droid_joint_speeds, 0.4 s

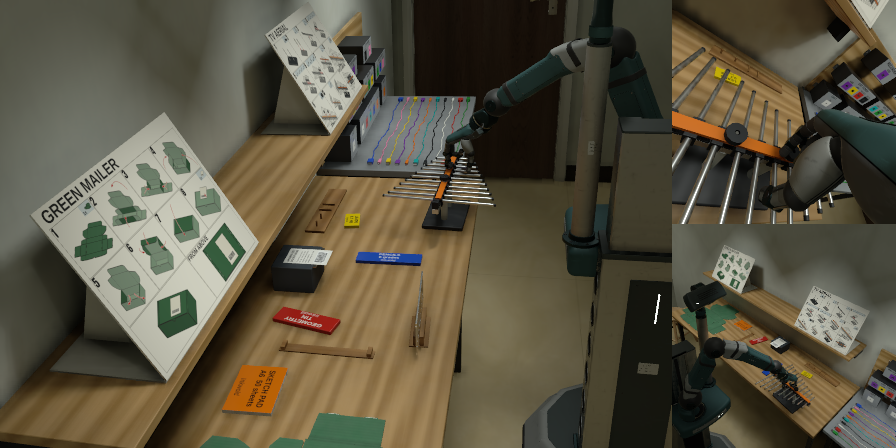R joints -62 18 109 16 0, 311 498 162, 0 0 -100, 47 88 0, 29, tips 15 15 124, 16 75 125, 7 43 74. Torso joints 518. Base. Camera -1736 335 1025, 86 23 -45, 22 -97 -7

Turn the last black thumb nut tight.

[0.04, 0.14, -0.20, 0.07, 0.00, 0.67, 0.000, 0.000, 0.000, -0.002, 0.009, 0.001, 0.000, 0.000, 0.000, 0.000, 0.000, 0.000, 0.002]
